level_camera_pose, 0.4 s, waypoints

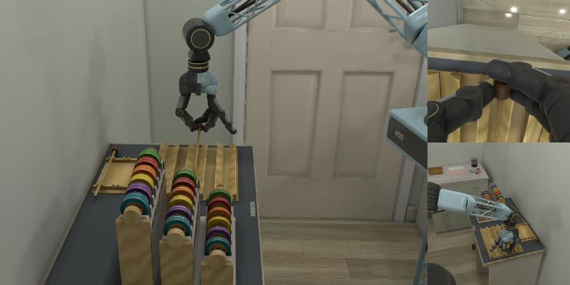R -45 655 1444, 0 100 0, 100 0 2, 14, tips 0 -17 174, 30 -5 171, 0 21 179, -30 103 173. Base. Camera 727, 0 44 90, 100 0 0
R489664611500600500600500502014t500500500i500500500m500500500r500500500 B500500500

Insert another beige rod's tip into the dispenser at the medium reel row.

R488659606499600500600501501000t500515494i500500499m500477491r500505497
